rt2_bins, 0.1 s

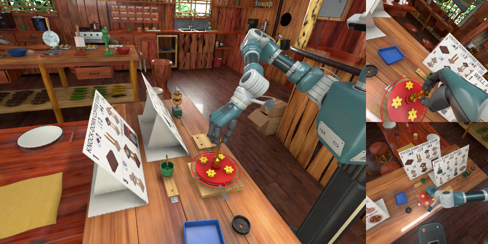R 471 23 185, 0 0 -100, 89 45 0, 15, tips 15 31 124, 24 60 126, 7 62 126, -10 40 66, -22 39 60. Base. Camera 587 576 593, 3 -85 -52, -100 -6 4

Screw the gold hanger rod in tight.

0 128 128 129 128 128 137 255 128 130 128 128 125 127 128 130 127 128 128 128 128 128 128 128 128 128
